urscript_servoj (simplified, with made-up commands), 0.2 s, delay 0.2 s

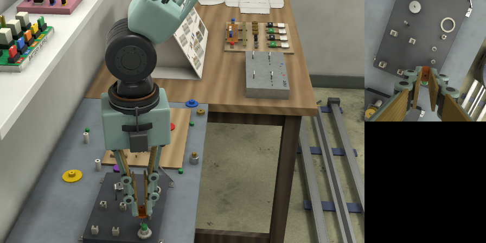R joints -10 32 113 -1 35 86, 707 116 86, 0 -1 -100, -97 -26 0, 14. Torso joints 28. Base. Camera 542 871 759, 9 -84 -53, -99 -10 0
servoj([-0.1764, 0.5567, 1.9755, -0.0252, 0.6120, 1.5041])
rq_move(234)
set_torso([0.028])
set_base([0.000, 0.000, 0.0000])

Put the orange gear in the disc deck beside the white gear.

servoj([-0.1725, 0.5613, 1.9777, -0.0145, 0.6021, 1.4930])
rq_move(255)
set_base([0.000, 0.000, 0.0001])
